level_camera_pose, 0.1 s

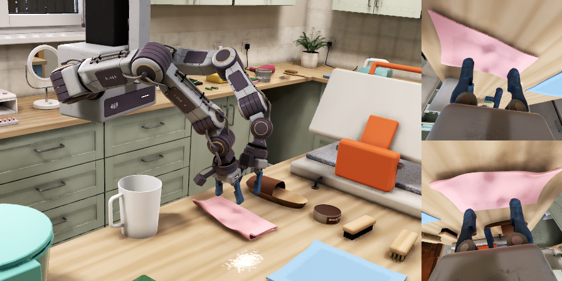R 87 581 1289, 19 96 22, -75 0 66, 60. L 140 581 1358, -19 96 -22, 75 0 -66, 60. Base. Camera 671, 2 31 95, 100 -6 0
R522645572519596522425500566060 L535645590481596478575500434060 B500500500

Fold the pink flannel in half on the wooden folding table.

R522645572519596522424500566060 L535645589481596478575500434060 B500533453
